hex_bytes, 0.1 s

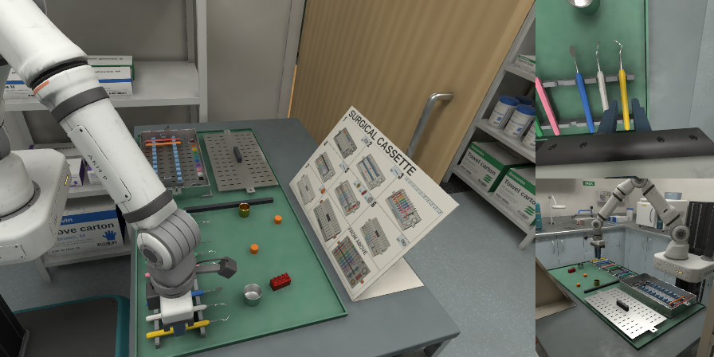R -106 594 331, 0 100 0, 29 0 -96, 21. Base. Camera 640, 6 60 80, 100 -10 0

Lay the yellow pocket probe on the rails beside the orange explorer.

804804841800800800CDF800800800
